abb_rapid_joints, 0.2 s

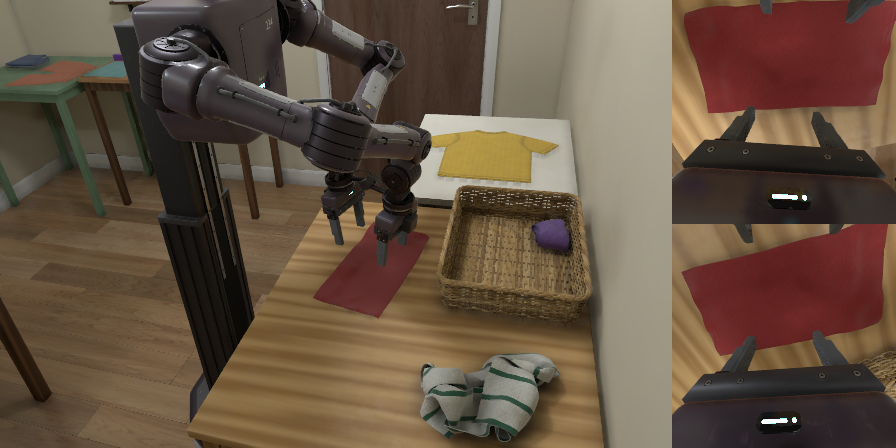R joints 76 9 -111 84 -65 -4 3, 384 14 75, -12 4 -99, 31 95 0, 82. L joints 54 32 -100 119 -74 -48 153, 265 71 76, 12 -4 -99, -31 -95 0, 82. Torso joints 816. Base. Camera 621 -984 820, -29 79 -54, 95 30 -8
T_ROB_R: MoveAbsJ [75.8,9.0,-110.8,84.2,-65.0,-4.4,3.1], vmax, fine, tool0;
T_ROB_R: g_MoveTo 81.9;
T_ROB_L: MoveAbsJ [53.5,32.4,-99.6,118.7,-73.8,-48.1,153.4], vmax, fine, tool0;
T_ROB_L: g_MoveTo 82.0;
Set_torso [815.6];
Set_base [0.0,0.0,0.0];

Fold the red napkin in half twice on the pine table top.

T_ROB_R: MoveAbsJ [75.8,5.1,-111.8,80.9,-65.1,-3.0,-1.9], vmax, fine, tool0;
T_ROB_L: MoveAbsJ [52.0,28.4,-98.5,115.9,-77.0,-49.0,162.5], vmax, fine, tool0;
